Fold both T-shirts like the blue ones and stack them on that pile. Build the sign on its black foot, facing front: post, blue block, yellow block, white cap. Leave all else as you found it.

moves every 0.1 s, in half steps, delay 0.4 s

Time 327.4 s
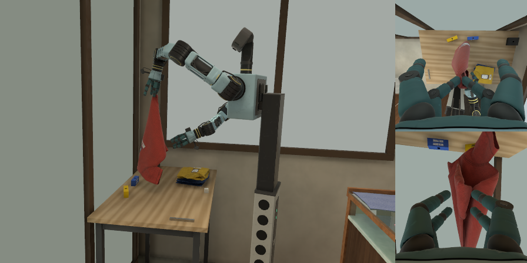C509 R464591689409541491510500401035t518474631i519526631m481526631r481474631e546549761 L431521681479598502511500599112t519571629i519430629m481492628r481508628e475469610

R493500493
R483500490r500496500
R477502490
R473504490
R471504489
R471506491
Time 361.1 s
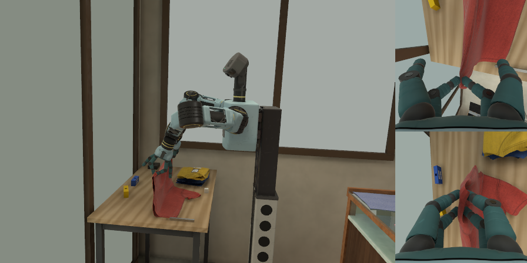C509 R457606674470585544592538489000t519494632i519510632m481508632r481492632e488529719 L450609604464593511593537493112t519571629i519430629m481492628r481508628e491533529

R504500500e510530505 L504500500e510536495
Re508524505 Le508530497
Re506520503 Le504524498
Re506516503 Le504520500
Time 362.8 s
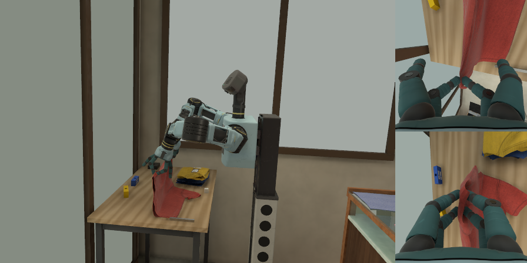C509 R457607674470585544592538489000t519494632i519510632m481508632r481492632e491539721 L450609604464593511593537493112t519569630i519430629m481492628r481508628e495544527

Lt500485499i500513502
Lt500489497i500510501
Lt500491496i500508500
Li500507500
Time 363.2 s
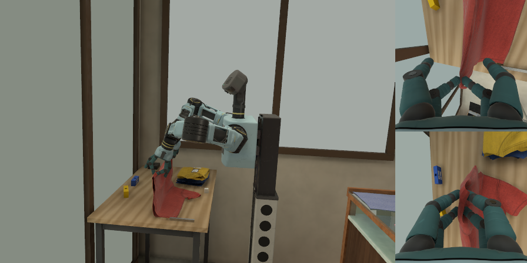C509 R457607674470585544592538489000t519494632i519510632m481508632r481492632e491539721 L450609604464593511593537493078t519541635i519447635m481492628r481508628e495544527

Lt500497499i500507500
Li500506499
Li500505499
Li500504499
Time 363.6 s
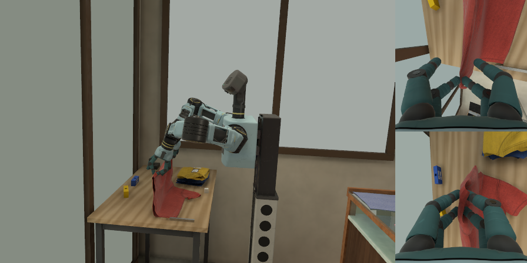C509 R457607674470585544592538489000t519494632i519510632m481508632r481492632e491539721 L450609604464593511593537493055t519528631i519457635m481492628r481508628e495544527

Li500505499
R500500500 L502500502i500505499
R494506501 L494508501i500505498
R484516503500500502500 L484516503500500502500i500504498
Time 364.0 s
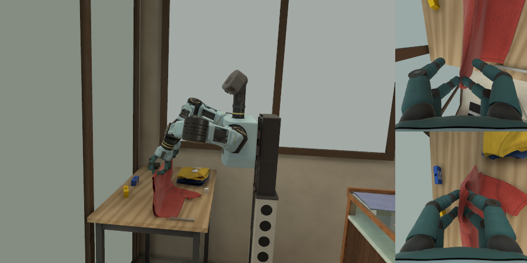C509 R457607674470585544592538489000t519494632i519510632m481508632r481492632e491539721 L450609604464593511593537493047t519527631i519464634m481492628r481508628e495544527

R472528504 L470530503498498502500i500504498
R459538505498498504500 L459538505498498504500i500504498
R453546506 L451546506498498504500
R451548508496498506500 L449548506497500506500
R451548506 L449550508497500506500
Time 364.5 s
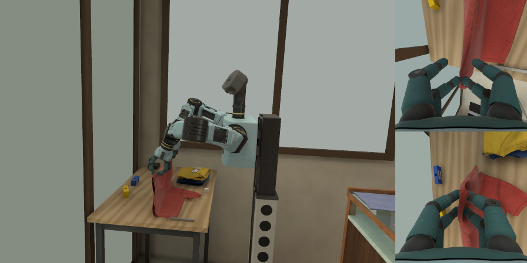C509 R456608674470585544592538489000t519494632i519510632m481508632r481492632e491540721 L448611604464593511593537493041t519527631i519470632m481492628r481508628e494545528

R451548508497498506500 L449550506497500506500
R449550506 L449550506
R449550508497498506500 L449550506498498504500
R449550508 L449550508500498504500
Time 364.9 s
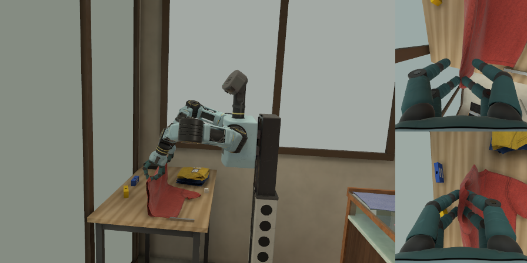C509 R448615674469585543591539489000t519494632i519510632m481508632r481492632e489544720 L441618604462592509592538494037t519527631i519474631m481492628r481508628e489547532

R449550508499500506500 L449550508499500506500
R449550508 L449550508e473516534
R451550506 L451550506e475518532
R453548506500498504500 L453546506502500504500
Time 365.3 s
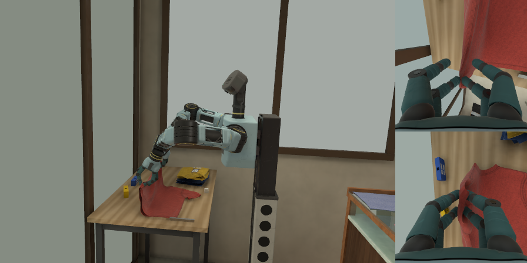C509 R440623675467585542590541489000t519494632i519510632m481508632r481492632e487549718 L432626605461592508591540494037t519527631i519474631m481492628r481508628e485550536

R457544506500498504500 L457542506502500504500
R465536505 L465534505
R473528506500500504500 L474526504500500504500
L486516503
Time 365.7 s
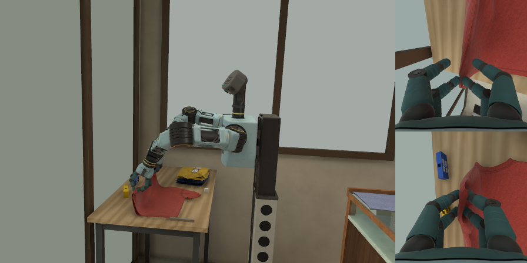C509 R432631676466584542590542488000t519494632i519510632m481508632r481492632e485554714 L424634606459591508591542494037t519527631i519474631m481492628r481508628e481553541

hold
R498502500
hold
L502500500
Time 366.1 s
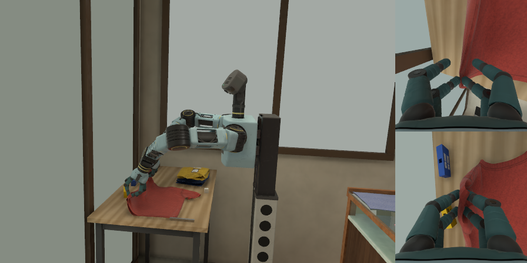C509 R426636677464584542589544489000t519494632i519510632m481508632r481492632e484558712 L418640607458590508590543494037t519527631i519474631m481492628r481508628e478556544

hold
hold
hold
R510502501 L508504501500500498500
R516508501498498500500 L512510499498500496500
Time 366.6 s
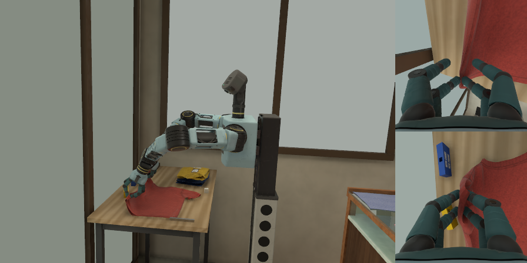C509 R425637677464583542589544489000t519494632i519510632m481508632r481492632e484558712 L418640607457590508590544494037t519527631i519474631m481492628r481508628e478556544

R526516500496498498500 L520518500499500494500
R532522499494498496500e503502510 L524524498497498490500
R534528499495498494500 L526530498495498490500
R534532499495498494500 L526532498495498488500
R532534499493498493500 L526532498495500490500
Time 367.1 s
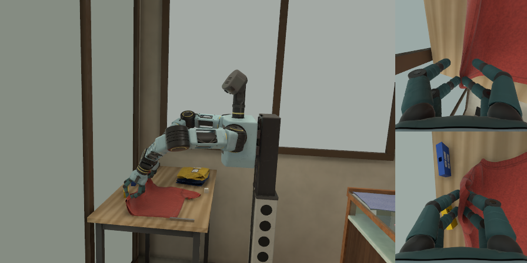C509 R426638677464584541589544489000t519494632i519510632m481508632r481492632e484558713 L418641607458590508590542494037t519527631i519474631m481492628r481508628e478557544

R532536497 L524532498497500490500
R530538497492496495500 L524534496497500490500
R528538496494496496500 L522534496497498488500
R526536496493496493500 L520532496497500488500
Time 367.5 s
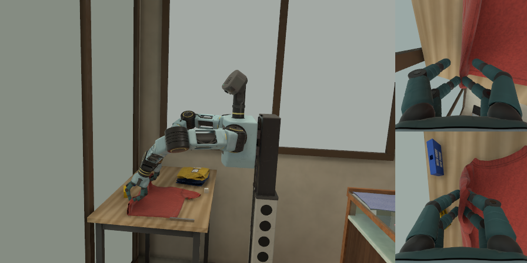C509 R431642676466586538590541489000t519494632i519510632m481508632r481492632e484559714 L422646606463593506593537494037t519527631i519474631m481492628r481508628e477558546

R524534498493498493500 L518530498497500486500
R520528500 L514524497497500488500
R516522499494498496500 L512518499499500490500
hold
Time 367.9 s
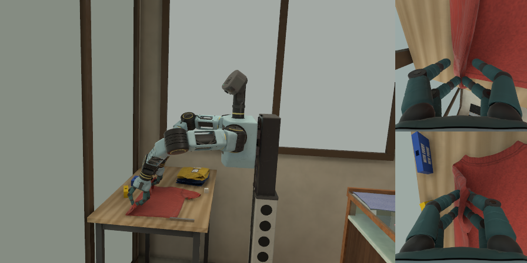C509 R436648676467588535592538489000t519494632i519510632m481508632r481492632e485562716 L426651606469595504595531494037t519527631i519474631m481492628r481508628e477561547

hold
L504502500
hold
R502500500
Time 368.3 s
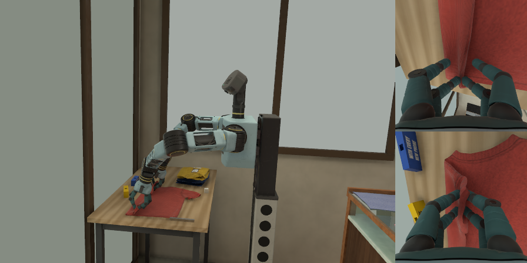C509 R438653675470590532593535488000t519494632i519510632m481508632r481492632e485564717 L428655605475597503597525493037t519527631i519474631m481492628r481508628e476562548

hold
hold
hold
hold
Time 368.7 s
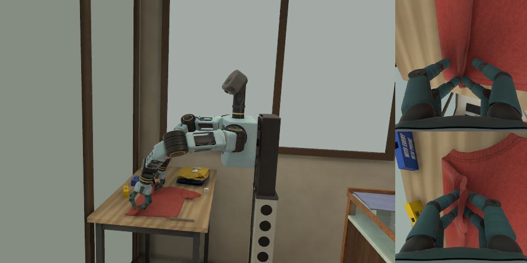C509 R439653675470590531593535489000t519494632i519510632m481508632r481492632e485564717 L428656605476597503597524493037t519527631i519474631m481492628r481508628e476562548

R500498498
hold
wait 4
R502500502498496498500
R500500504496494496500 L502498500500500498500
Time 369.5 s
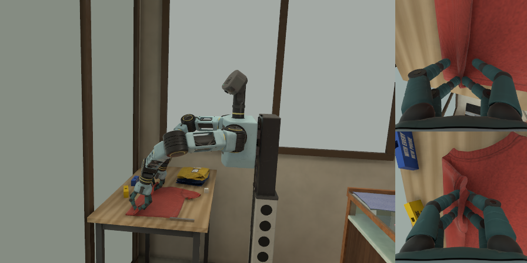C509 R438653675470590531593535489000t519494632i519510632m481508632r481492632e485564717 L428656605476597503597524493037t519527631i519474631m481492628r481508628e476562548

R498502504493488493500
R497502506491484491500 L500498500498500498500
R496502506489480489500 L500500500498500498500
R496502506489480489500 L500500500498500496500
R496502506489480489500
R497502506491482491500
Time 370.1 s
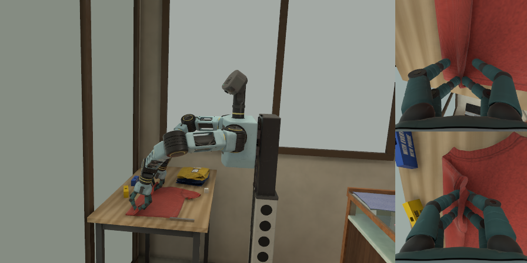C509 R438654675471592528594532491000t519494632i519510632m481508632r481492632e486564719 L428656605477597503597524493037t519527631i519474631m481492628r481508628e476563548

R498502504491484491500 L502498500500500498500
R500502504493488493500
hold
hold
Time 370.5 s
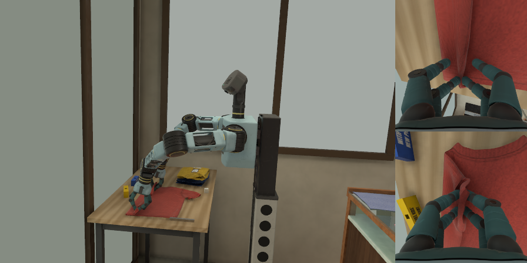C509 R437654676475595520597526500000t519494632i519510632m481508632r481492632e487565722 L428656605478598502597522493037t519527631i519474631m481492628r481508628e476563549

hold
hold
hold
hold
